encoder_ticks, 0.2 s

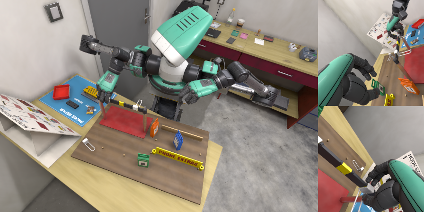R joints 150 73 -101 137 83 -97 55, 404 -249 213, 4 -26 -96, 100 0 5, 25, tips 15 27 124, 24 67 125, 6 67 125, -10 41 63, -22 40 57. L joints 126 73 -69 121 124 -66 0, 387 122 323, 16 -29 -94, -47 82 -33, 24, tips 15 -27 125, 24 -66 126, 6 -66 125, -10 -40 66, -21 -39 60. Torso joints 185. Base. Camera 869 113 808, -64 -14 -75, -30 95 8
3757,2879,895,3610,2998,946,2671,25,15,27,124,24,67,125,6,67,125,-10,41,63,-22,40,57,3482,2877,1267,3429,3463,1300,2046,24,15,-27,125,24,-66,126,6,-66,125,-10,-40,66,-21,-39,60,185,0,0,2048

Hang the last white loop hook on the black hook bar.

3770,2849,918,3562,3025,916,2676,28,15,26,124,24,68,125,6,69,125,-10,41,64,-22,40,58,3481,2877,1266,3429,3463,1300,2046,24,15,-27,125,24,-67,126,6,-66,125,-10,-40,65,-21,-40,59,185,0,0,2048
